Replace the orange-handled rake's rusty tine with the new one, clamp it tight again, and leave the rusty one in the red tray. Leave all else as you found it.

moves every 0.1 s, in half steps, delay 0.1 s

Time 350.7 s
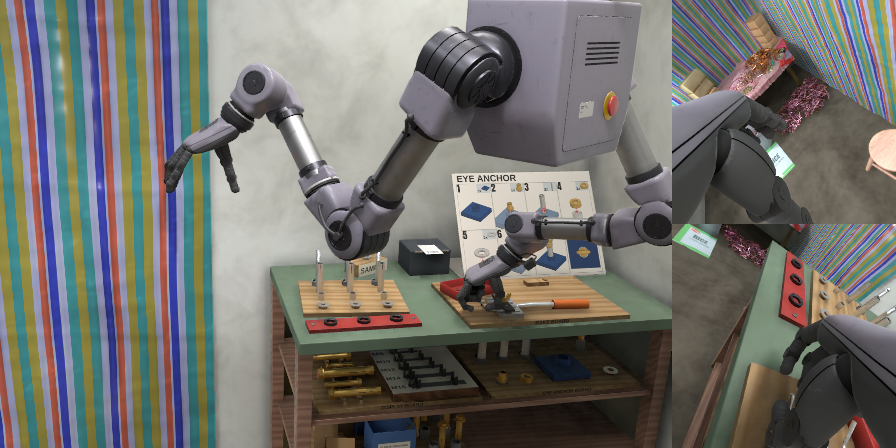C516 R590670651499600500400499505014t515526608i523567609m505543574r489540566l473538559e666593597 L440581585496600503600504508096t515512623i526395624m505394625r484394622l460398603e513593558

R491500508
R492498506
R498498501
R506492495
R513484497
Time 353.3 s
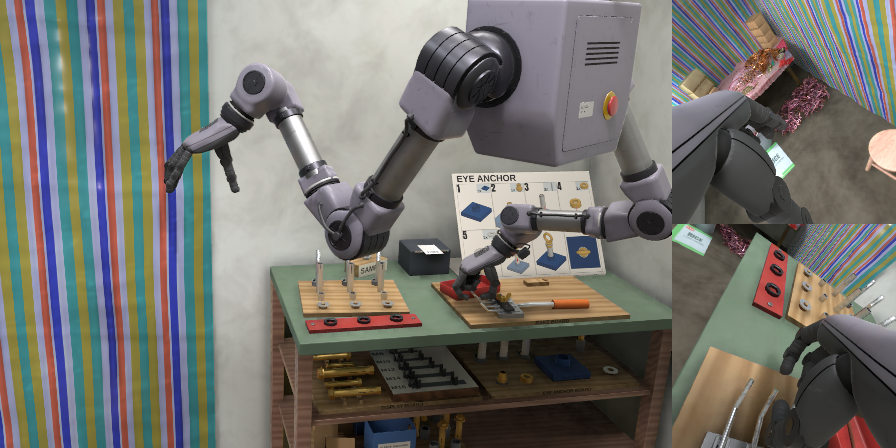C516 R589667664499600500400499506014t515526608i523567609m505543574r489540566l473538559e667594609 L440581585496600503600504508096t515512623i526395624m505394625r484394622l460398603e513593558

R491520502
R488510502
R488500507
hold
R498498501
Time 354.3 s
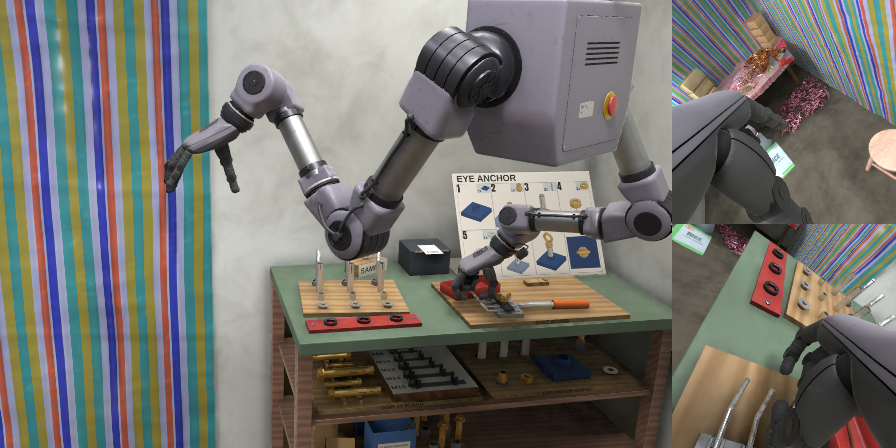C516 R589666664499600500400499506014t515526608i523567609m505543574r489540566l473538559e666595610 L440581585496600503600503508096t515512623i526395624m505394625r484394622l460398603e513593558

R501482502500494500500t501507498i500494497m500500499r500500499l500500499
R500490500500470500500t500500501i500499500m500500501r500499500l500500501
R500496500499444498500t500501500i500498500m500500501r500499500l500500501
R498500501499426498500t501509497i499491497m500500498r500500498l500500499
R498500501500418500500t500499500i500500501m500501500r500501500l500499500
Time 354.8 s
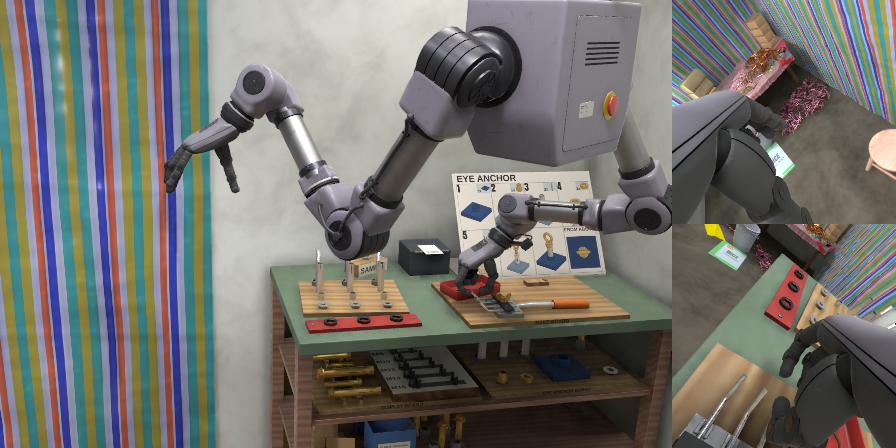C516 R589663664500600500403500478009t516529608i522563609m505543574r489539566l473538560e668593617 L440581585496600503600504508096t515512623i526395624m505394625r484394622l460398603e513593558

R500500500498414501500t499498501
R500500500497414500500t499496502m500500501l500500501
R498500501497426500500t500499501r500500501
R500498500500438500500
R517498502500452500500
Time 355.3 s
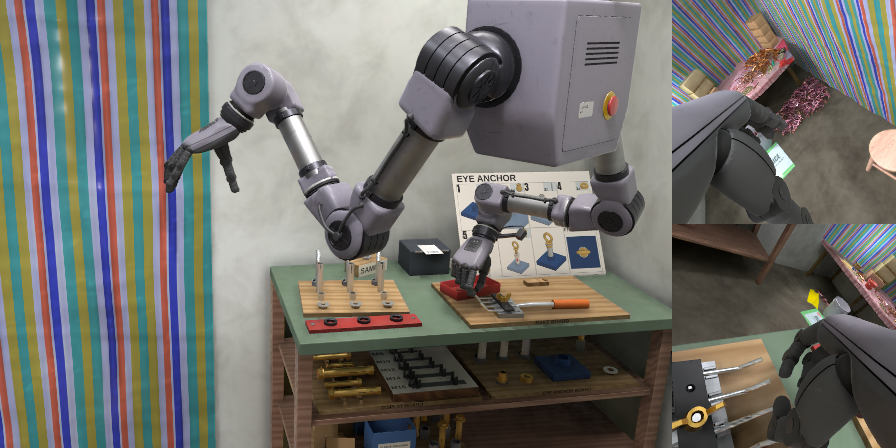C516 R589663664500600500441500419009t515529608i522564610m505544574r489540566l473538560e655598629 L440581585496600503600504508096t515512623i526395624m505394625r484394622l460398603e513593558

R535500502499460498500
R558500504499464498500
R569498506499466498500
R566496505500468500500
R547498503500472500500
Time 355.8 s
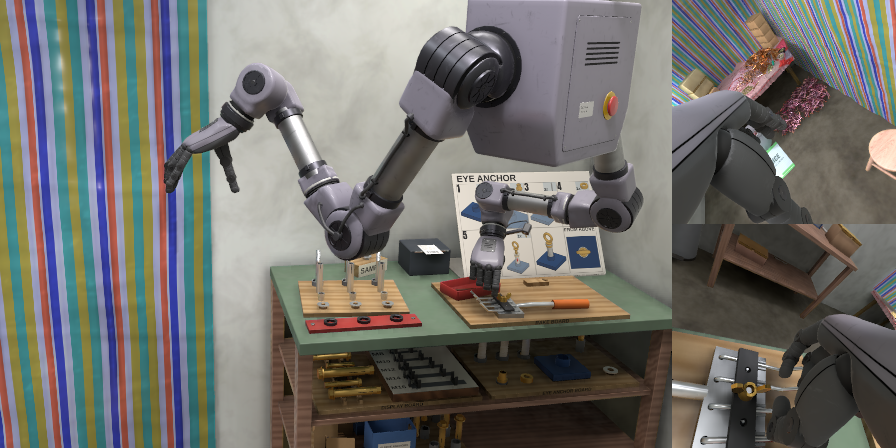C516 R602663665500600499474500404009t516529608i522564610m505544574r489540566l473538560e656597632 L440581585496600503600503508096t515512623i526395624m505394625r484394622l460398603e513593558

R524500501500482500500
hold
hold
hold
R498512501
R500522500t500503500i500498500
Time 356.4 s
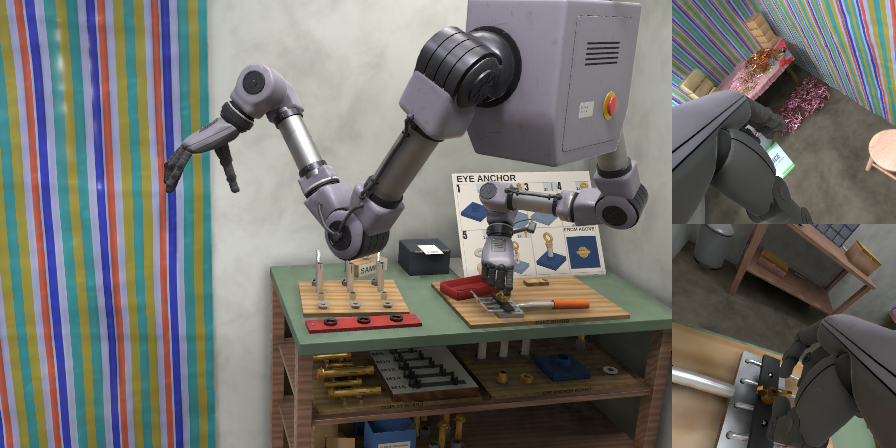C516 R606663666500600500484500401009t516529608i522564610m505544574r489540566l473538560e658596633 L440581585496600503600504508096t515512623i526395624m505394625r484394622l460398603e513593558

R499524498500502500500t500506500i500495500
R500518500
Ri500495500
R500504500t500497500i499495500
R499506498t501501498i500495497r500500499l500500499
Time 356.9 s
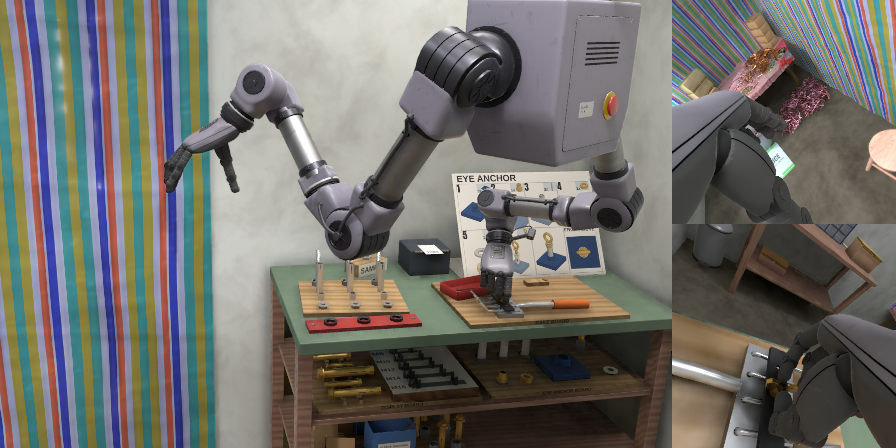C516 R606667666500600500483500401002t515534608i522559610m505544574r489540566l473538560e656597632 L440581585496600503600504508096t515512623i526395624m505394625r484394622l460398603e513593558

R500510500t502512493i499487491m500500497r500500497l500500498
R500512500t503522488i498481486l500500497
R500512500500504500500t504524488i498479485m500500497r500500497
R500512500500522500500t505523488m500500497r500500497l500500498
R502512499500544500500m500500497l500500498
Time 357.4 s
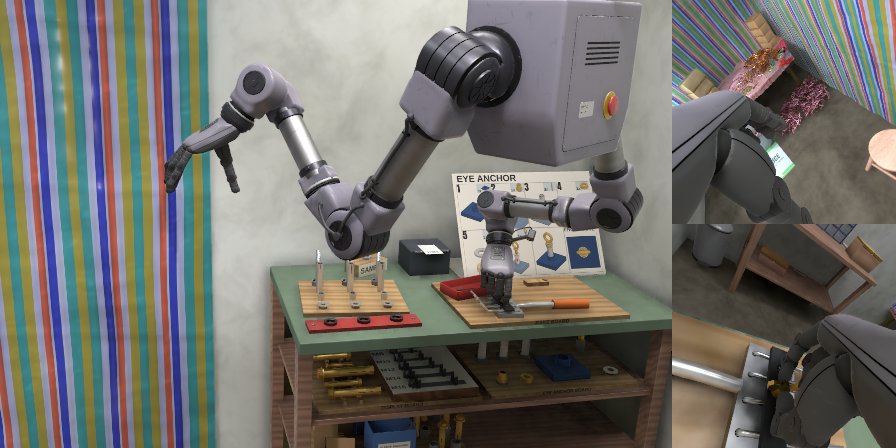C516 R607668666500600500482500402002t514534606i522558608m505544571r489540563l473538557e656597632 L440581585496600503600503508096t515512623i526395624m505394625r484394622l460398603e513593558

R500514500500572500500m500500497r500500497l500500498
R500514500500596500500m500500497l500500498
R501514502500606500500m500500497r500501497l500501498
R501514502500606500500
R501514502500610500500m500500497r500501498l500501498
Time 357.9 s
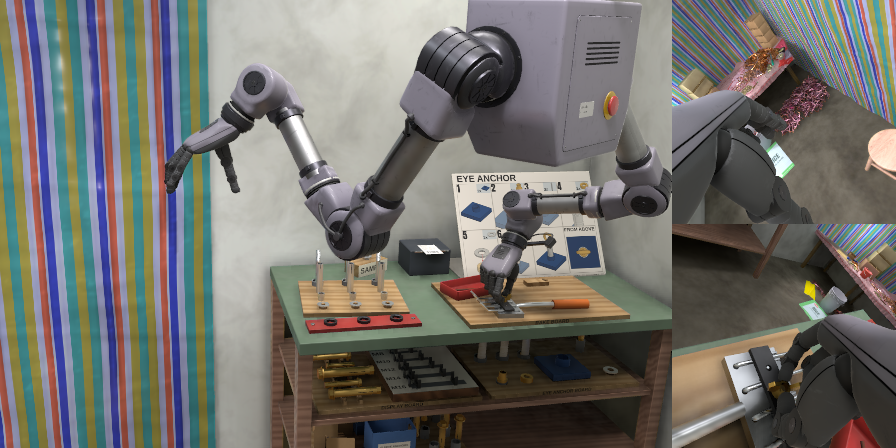C516 R607668666501600500424500434002t513534606i522558608m505544566r488541559l473538554e674587632 L440581585496600503600503508096t515512623i526395624m505394625r484394622l460398603e513593558

R501516502501608502500
R500516500501606502500m500501498r500501498l500501498
R502516499501608502500
R502516499500606500500
R502516499500604500500
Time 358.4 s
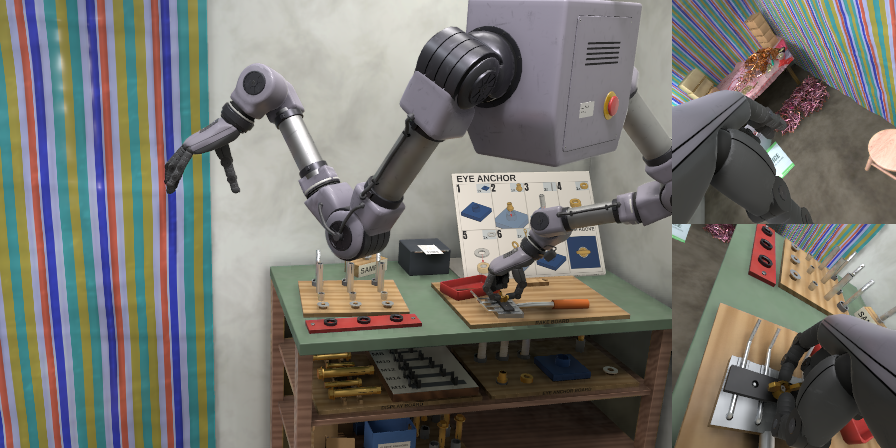C516 R607668667500600500404500527003t513533606i522557608m505545563r488542556l472539551e682583612 L440581585496600504600503508096t515512623i526395624m505394625r484394622l460398603e513593558

R502516499500604500500
R502516496500602500500
R502518496502604499500
R501518494502608499500
R501518494500608500500
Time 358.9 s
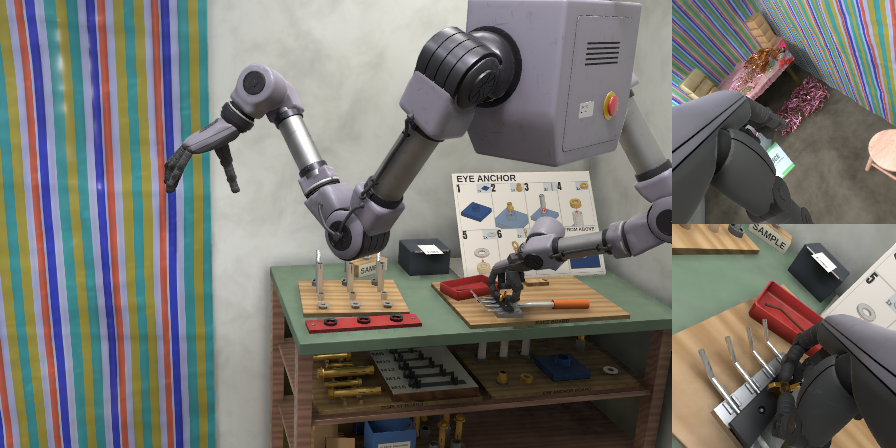C516 R608668667499600500465500594003t513533606i522557608m505545563r488542556l472540551e666590586 L440581585496600503600504508096t515512623i526395624m505394625r484394622l460398603e513593558

R499518496500608500500
R499518496500586497500
R499518496500560497500
R499518498500534500500
R499518498
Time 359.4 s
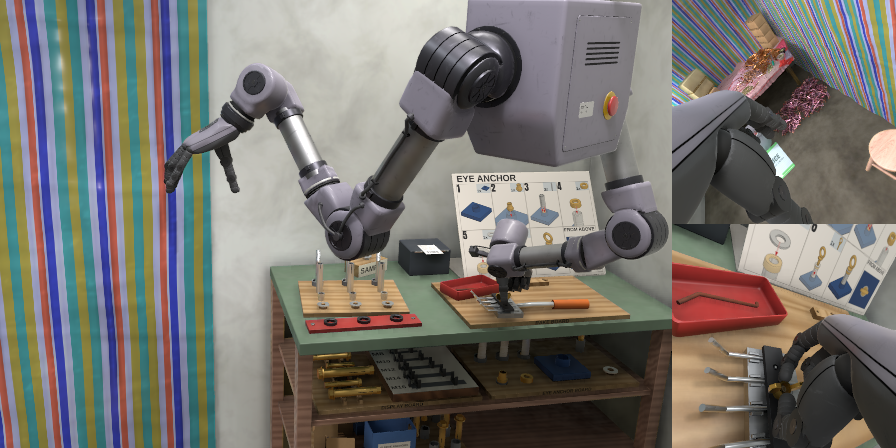C516 R608668666500600501545499590003t512533606i522557608m505545563r488542556l472540551e646597581 L440581585496600503600504508096t515512623i526395624m505394625r484394622l460398603e513593558

R499518498499504498500
hold
hold
R500518497498512501500
R500518497498524501500
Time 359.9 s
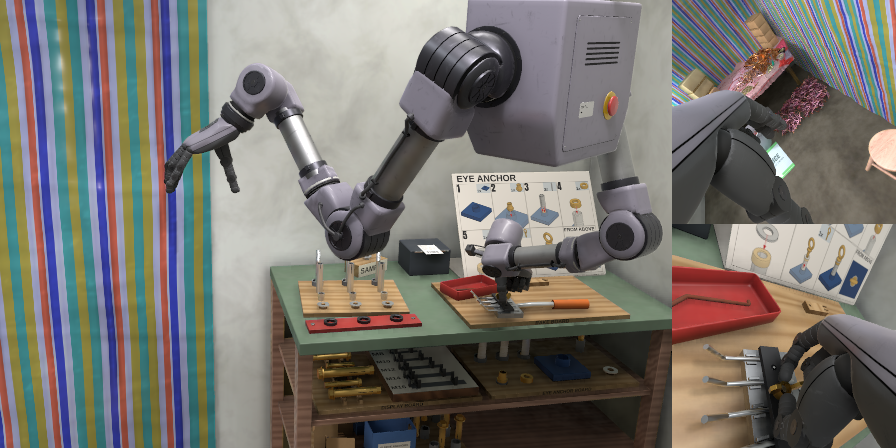C516 R608668666500600501550499587003t512533606i522557608m505545563r488542556l472540551e644598582 L440581585496600503600503508096t515512623i526395624m505394625r484394622l460398603e513593558

R500518497499536498500
R500518497499546498500
R500518497497552500500
R500518497498550501500
R499518496499542498500
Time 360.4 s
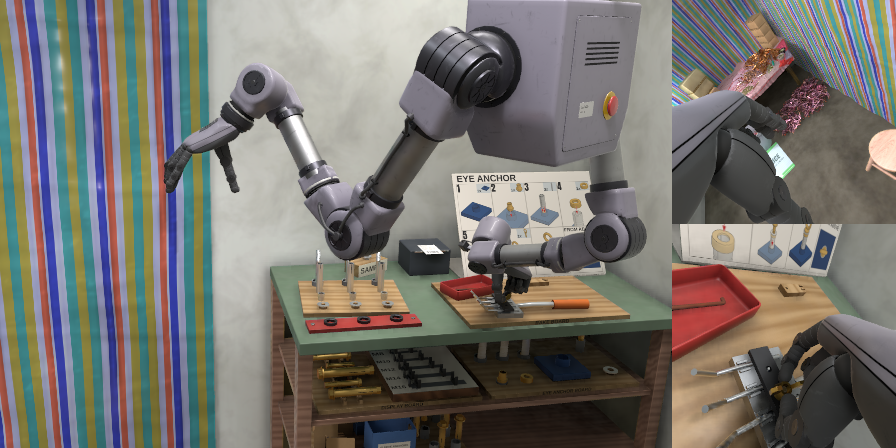C516 R608668666500600501575500566002t510534606i522557608m505545563r488542556l472540551e638601586 L440581585496600503600504508096t515512623i526395624m505394625r484394622l460398603e513593558

R501518494499530498500
hold
R502518496499506498500
hold
hold
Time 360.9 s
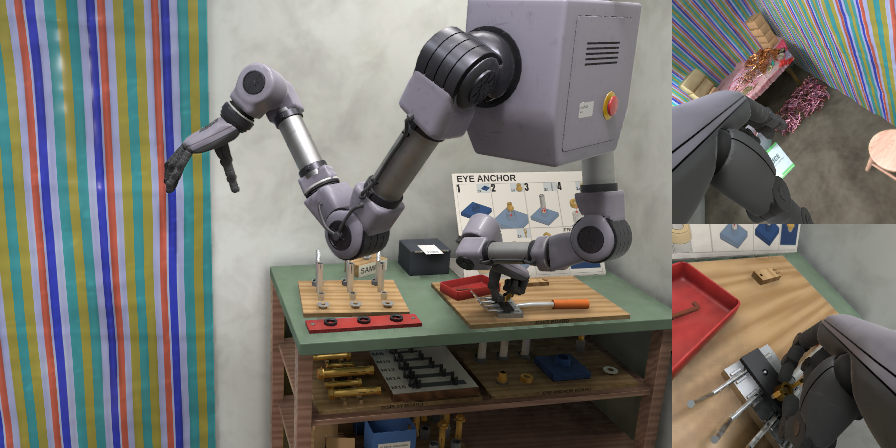C516 R608668666500600501588499548002t508534606i522557608m505545563r488542556l472540551e633602589 L440581585496600503600504508096t515512623i526395624m505394625r484394622l460398603e513593558

R501518494498508501500
R502518493498516501500
R502518493497524500500
R502518493499528498500
R502518493499526498500
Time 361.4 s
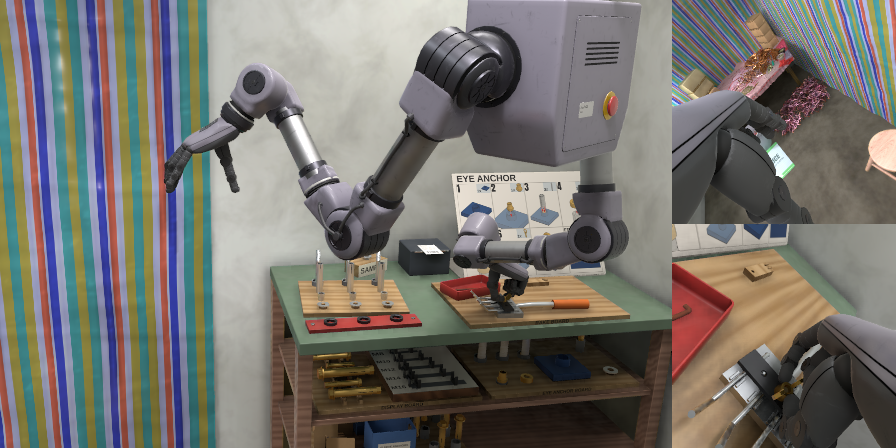C516 R608668666500600501592500539002t508534606i522557608m505545563r488542556l472540551e632603591 L440581585496600503600504508096t515512623i526395624m505394625r484394622l460398603e513593558

R502518493497520500500
R502518493497512500500
hold
hold
R501518492500510500500
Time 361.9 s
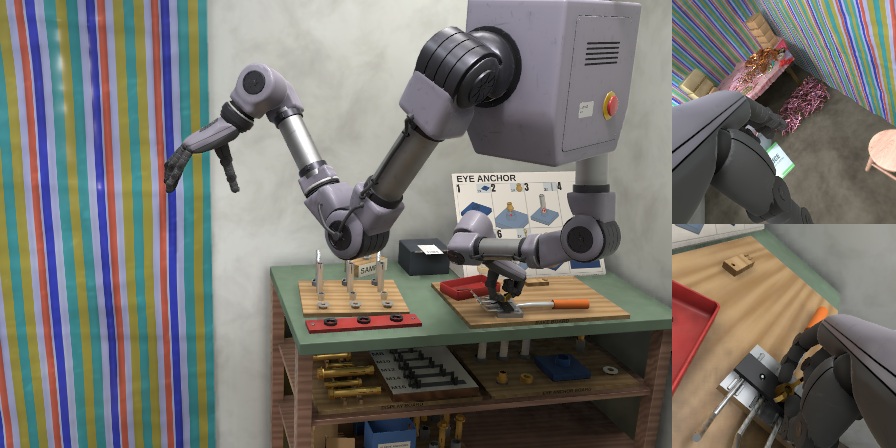C516 R608668667500600501597500525001t506535605i522557608m505545563r488542556l472540551e630604595 L440581585496600503600504508096t515512623i526395624m505394625r484394622l460398603e513593558

R501518492500516500500
R501518492497520500500
R501518492497520500500
hold
hold
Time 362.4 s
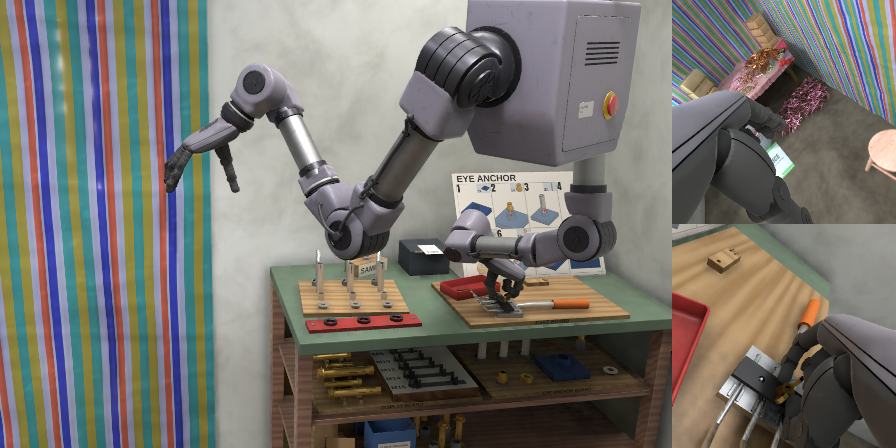C516 R608668667500600501599500513001t505535605i522557608m505545563r488542556l472540551e629605597 L440581585496600503600504508096t515512623i526395624m505394625r484394622l460398603e513593558

hold
R501518492499480498500
R502518493500458500500
R503518495498448501500
R502516496497448500500t509517493i499484490l500501500
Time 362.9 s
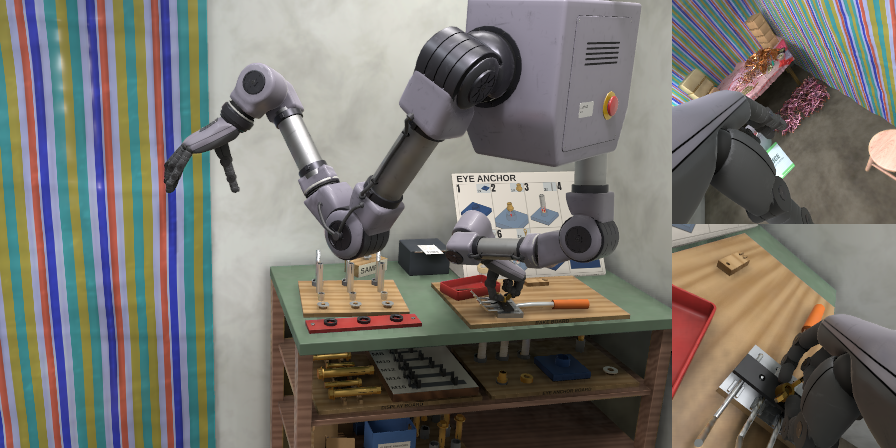C516 R608668666500600501597499526001t507535605i522557608m505545563r488542556l472540551e630604594 L440581585496600503600504508096t515512623i526395624m505394625r484394622l460398603e513593558

R501512494499452498500t502507498i500494497l500501500
R501504494500456500500t497501500i500499500l500499500
R501496494500462500500t496500499i500501500l500499500
R499486496500464500500t497499499
R499476498500464500500t499498500i500501500
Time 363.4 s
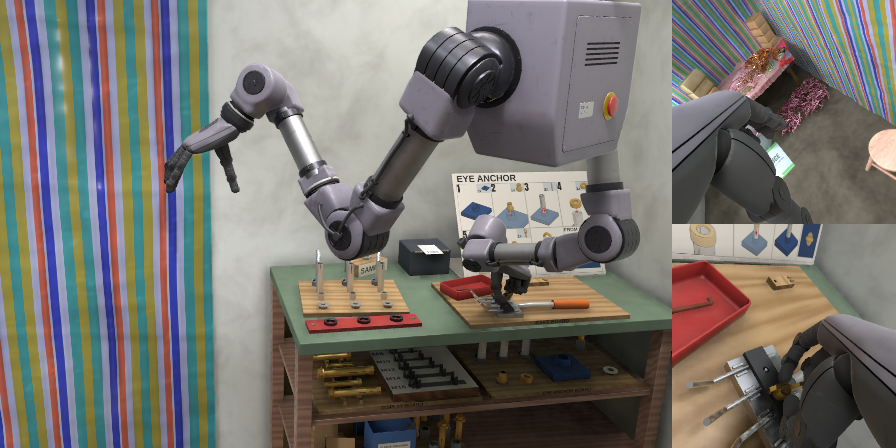C516 R608668666500600500578500563001t507535606i522558608m505545563r488542556l472539551e637601586 L440581585496600503600503508096t515512623i526395624m505394625r484394622l460398603e513594558

R500470500500464500500t500496500i500503500
R500480500500478500500t504497502i500504501m500499505r500498505l500499504
Rt507497502m500498507r500497506l500498505
Rt507498502i500502501m500498507r500498506l500499506
Rt505499501m500500506r500500505l500500504
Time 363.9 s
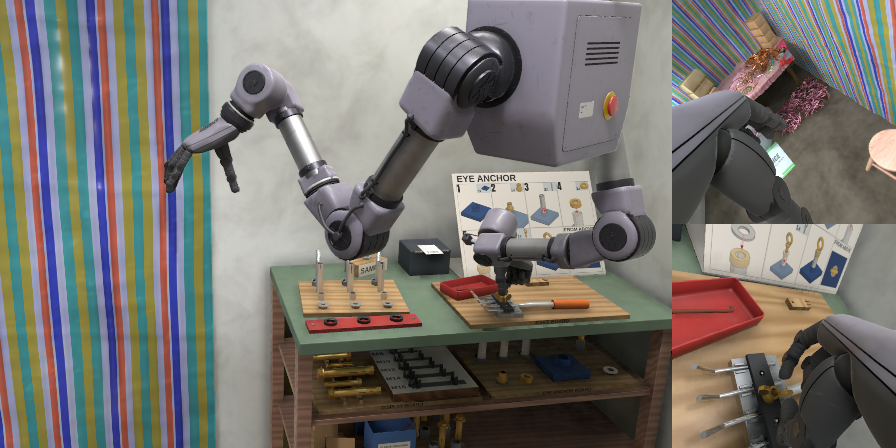C516 R608663666500600500561500579007t510530607i522562609m505543567r489540560l473538554e641599581 L440581585496600503600504508096t515512623i526395624m505394625r484394622l460398603e513593558

R501498502t503499501i500502500m500501504r500500504l500500503
R501486502t502496501i501505500m500501503r500500503
R501474502t501493500i501508500
R498460504t500490500i501510500
R496448514t500489501i501511501
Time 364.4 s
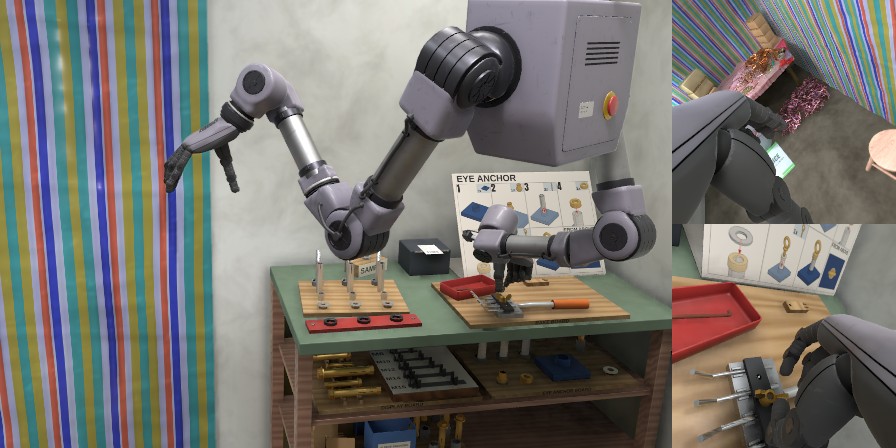C516 R608660666500600500561500579015t515526608i523567609m505543574r489540566l473538559e641598581 L440581585496600503600504508096t515512623i526395624m505394625r484394622l460398603e513593558

R492438525t500489506i501511506
R491436533t500490509i500508508
R492450528i500506507
R495466519i500503504
R496484508
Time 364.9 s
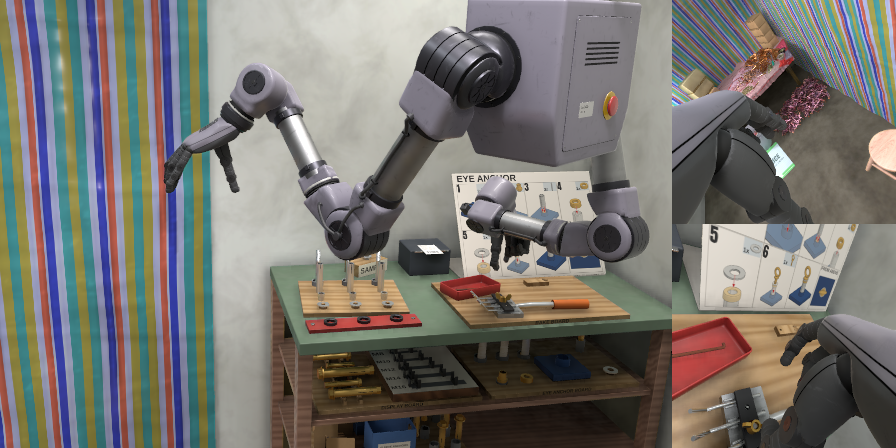C516 R607645672500600500561500579039t515509617i524583618m505543574r489540566l473538559e640600585 L440581585496600503600504508096t515512623i526395624m505394625r484394622l460398603e513593558

R500496503t500499501
hold
hold
hold
hold
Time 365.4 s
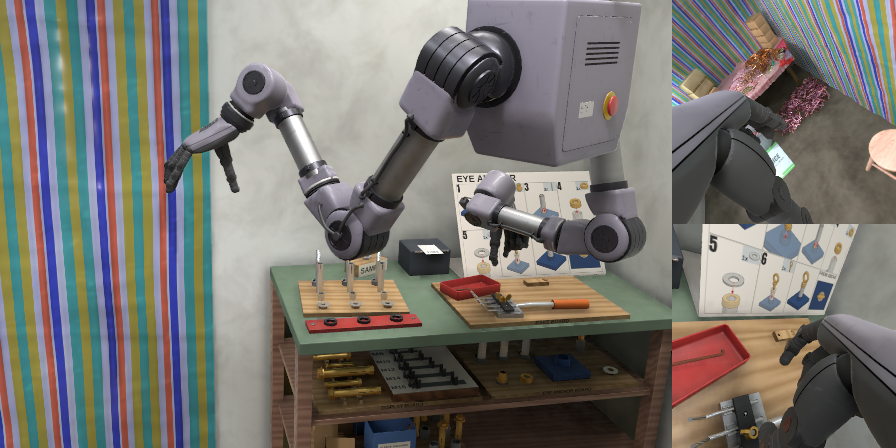C516 R606643673500600500561500579041t515508618i524585619m505543574r489540566l473538559e639601587 L440581585496600503600504508096t515512623i526395624m505394625r484394622l460398603e513593558

hold
hold
hold
hold
hold
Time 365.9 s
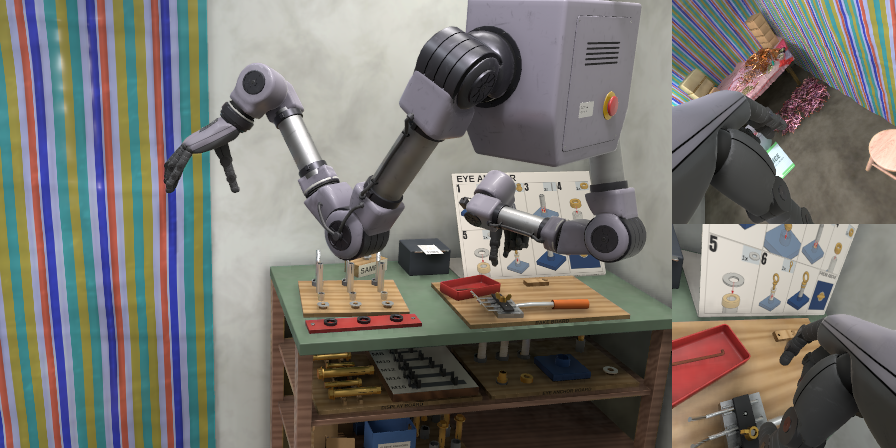C516 R606643673500600500561500579041t515508618i524585619m505543574r489540566l473538559e639601587 L440581585496600503600504508096t515512623i526395624m505394625r484394622l460398603e513593558

done
